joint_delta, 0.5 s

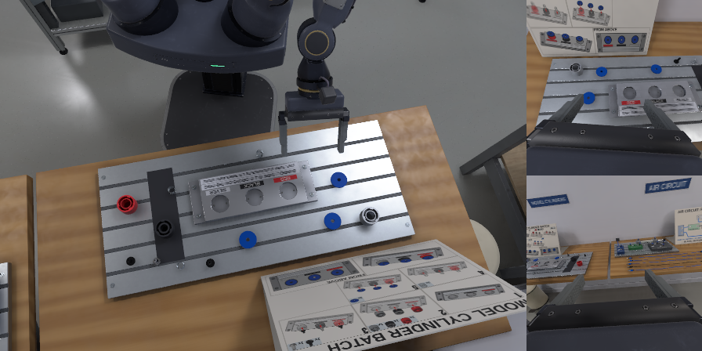R joints 91 1 -4 108 63 97 47, 237 -497 274, 91 30 -30, 31 -95 -2, 110. L joints 58 9 49 136 65 -23 98, 430 305 122, 65 13 -75, 17 -98 -2, 110. Torso joints 535. Base. Camera 759 202 876, -32 1 -95, -10 99 4

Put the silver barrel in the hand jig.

L546621674501527248565500 B500500500
